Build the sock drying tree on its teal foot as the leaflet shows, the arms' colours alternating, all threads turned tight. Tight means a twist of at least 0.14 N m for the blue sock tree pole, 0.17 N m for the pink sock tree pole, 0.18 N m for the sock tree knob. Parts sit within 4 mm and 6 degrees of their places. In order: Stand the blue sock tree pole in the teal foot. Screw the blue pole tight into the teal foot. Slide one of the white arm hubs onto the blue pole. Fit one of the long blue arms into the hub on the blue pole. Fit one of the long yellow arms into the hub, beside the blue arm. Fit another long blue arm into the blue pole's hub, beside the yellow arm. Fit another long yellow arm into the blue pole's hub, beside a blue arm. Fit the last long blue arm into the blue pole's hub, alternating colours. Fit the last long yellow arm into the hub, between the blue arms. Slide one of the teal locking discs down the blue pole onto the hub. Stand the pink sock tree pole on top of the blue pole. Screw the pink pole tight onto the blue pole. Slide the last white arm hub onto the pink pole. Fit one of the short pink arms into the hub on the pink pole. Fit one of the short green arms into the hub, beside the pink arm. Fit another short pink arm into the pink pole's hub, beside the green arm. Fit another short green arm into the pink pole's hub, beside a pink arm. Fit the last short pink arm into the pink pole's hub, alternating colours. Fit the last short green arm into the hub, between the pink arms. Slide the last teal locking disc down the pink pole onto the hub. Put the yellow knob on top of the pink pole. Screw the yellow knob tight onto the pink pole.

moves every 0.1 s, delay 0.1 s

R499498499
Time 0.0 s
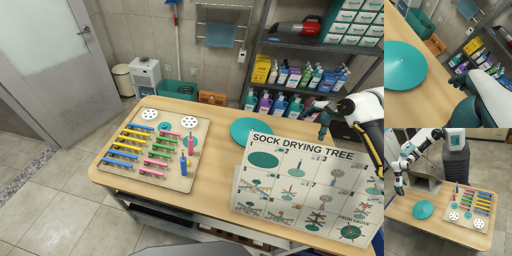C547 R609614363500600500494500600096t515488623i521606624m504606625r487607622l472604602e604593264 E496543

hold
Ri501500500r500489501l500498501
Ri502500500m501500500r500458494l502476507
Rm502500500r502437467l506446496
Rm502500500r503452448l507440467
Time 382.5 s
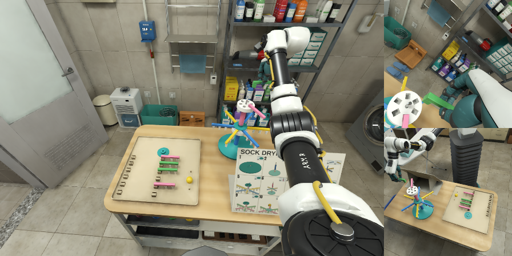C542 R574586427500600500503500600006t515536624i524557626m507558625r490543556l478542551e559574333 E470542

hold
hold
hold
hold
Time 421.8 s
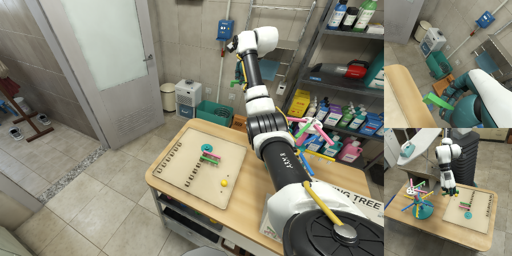C542 R550586429500600500496500600006t515535624i524556625m506557625r489543556l478542551e544577336 E470542

B500499486
B501499471
R501498497 B501498457
B501498445
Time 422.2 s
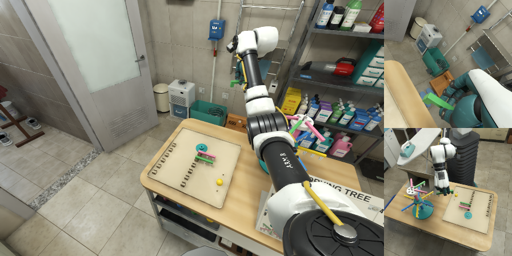C542 R550587429500600500496500600006t515535624i524556625m506557625r489543556l478542551e543577336 E470542

B502497435
B502497428
B502497427
B502497428
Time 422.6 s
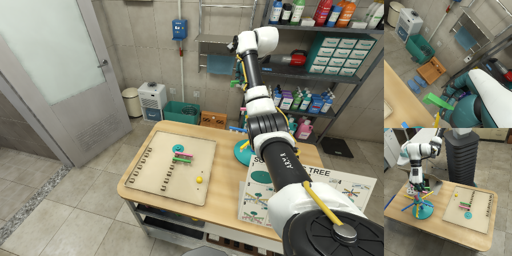C542 R550587429500600500496500600006t515535624i524556625m506557625r489543556l478542551e542577337 E470542

B502497433
B501498442
B501498453
B501499465
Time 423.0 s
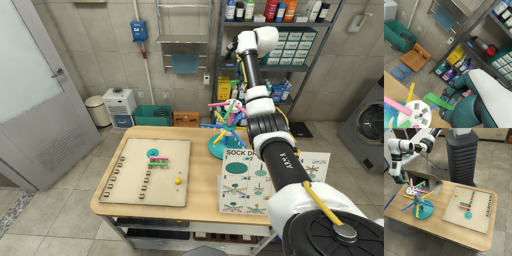C542 R549587429500600500496500600006t515535624i524556625m506557625r489543556l478542551e542577336 E470542

B500499481
hold
hold
hold
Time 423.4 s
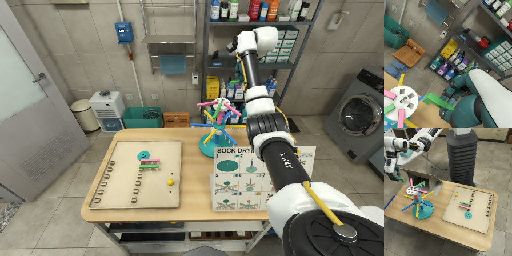C542 R549587429500600500496500600006t515535624i524556625m506557625r489543556l478542551e544577336 E470542

hold
hold
hold
R496512497502499498500
R493527497504498497500
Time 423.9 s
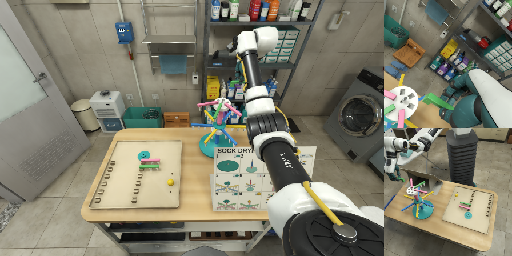C542 R550587429500600500496500600006t515535624i524556625m506557625r489543556l478542551e544577335 E470542

R492540497504497496500
R495541498504497496500
R498534499
R500523499
